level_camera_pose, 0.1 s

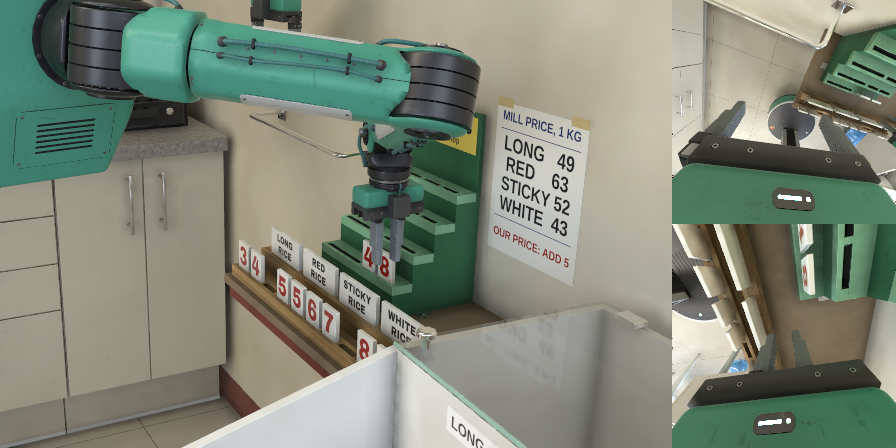R 96 538 1470, 1 100 0, 88 -1 48, 24. L -114 276 1884, 0 100 0, 62 0 -78, 110. Base. Camera 675, 1 31 95, 100 -2 0
R524634618501600500588499548024 L472569721500600500562500422110 B500500500

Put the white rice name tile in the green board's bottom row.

R526635606500600500588500548024
